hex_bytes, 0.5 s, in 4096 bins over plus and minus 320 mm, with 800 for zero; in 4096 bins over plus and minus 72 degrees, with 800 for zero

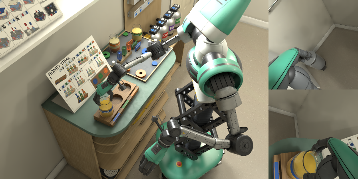R -174 1144 935, 0 100 1, -93 0 -38, 55, tips 15 11 125, 24 81 125, 7 81 125, -10 43 56, -22 42 51. L 70 1114 550, 1 100 -1, 79 0 61, 96, tips 15 12 123, 21 -106 124, 4 -106 125, -12 -107 122, -28 -104 102. Base. Camera 2083, 0 74 67, 100 1 0

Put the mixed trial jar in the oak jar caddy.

7FD80081380080080067A7E56C18668138B08258028AB833800800800800800800800800800800800800000800800800800800800800800800800800800800800800800800800
